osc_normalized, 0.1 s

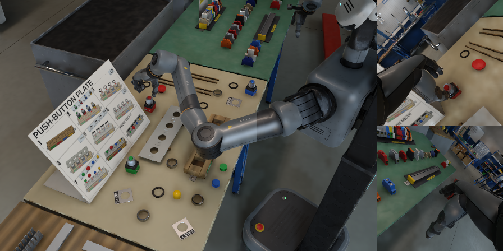R 441 -430 152, 0 0 -100, 58 -82 0, 96, tips 17 -13 122, 29 106 123, 6 107 125, -18 107 121. L 675 320 95, 0 0 -100, -99 -16 0, 48, tips 17 -15 123, 26 -79 124, 6 -79 124, -13 -40 67. Base. Camera -190 1018 991, 48 -52 -71, -74 -67 0

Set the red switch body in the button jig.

[0.000, 0.000, 0.000, 0.000, 0.000, 0.000, -1.00, 0.000, 0.000, 0.000, 0.000, 0.000, 0.000, 0.000, 0.000, 0.000, 0.000, 0.000, 0.000, -0.004, 0.004, -0.014, 0.000, 0.000, 0.000, -0.01, 0.000, 0.000, 0.000, 0.000, 0.000, 0.000, 0.000, 0.000, 0.000, 0.000, 0.000, 0.000, 0.000, 0.000, 0.000]
